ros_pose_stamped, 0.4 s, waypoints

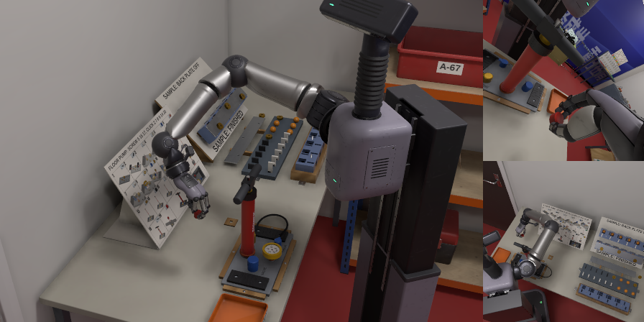R 443 -134 205, 0 2 -100, -52 85 2, 15, tips 13 25 104, 20 53 105, 5 53 105, -8 35 47. Base. Camera 675 1062 1126, -24 -81 -53, -96 28 0
pose: {position: {x: 0.4428, y: -0.1336, z: 0.2047}, orientation: {x: -0.273, y: 0.962, z: 0.010, w: 0.002}}
gripper: {position: 0.0148}
thumb: {thumb_x: 0.0131, thumb_y: 0.0253, thumb_z: 0.1044}
index: {index_x: 0.0199, index_y: 0.0528, index_z: 0.1054}
middle: {middle_x: 0.0050, middle_y: 0.0526, middle_z: 0.1051}
ring: {ring_x: -0.0081, ring_y: 0.0355, ring_z: 0.0474}
base: {forward: 0.0000, left: 0.0000, turn_left: 0.000}

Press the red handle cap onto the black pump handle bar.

pose: {position: {x: 0.3608, y: -0.1406, z: 0.2923}, orientation: {x: -0.444, y: 0.896, z: 0.016, w: -0.009}}
gripper: {position: 0.0003}
thumb: {thumb_x: 0.0134, thumb_y: 0.0338, thumb_z: 0.1017}
index: {index_x: 0.0190, index_y: 0.0483, index_z: 0.1042}
middle: {middle_x: 0.0049, middle_y: 0.0484, middle_z: 0.1038}
ring: {ring_x: -0.0081, ring_y: 0.0355, ring_z: 0.0473}
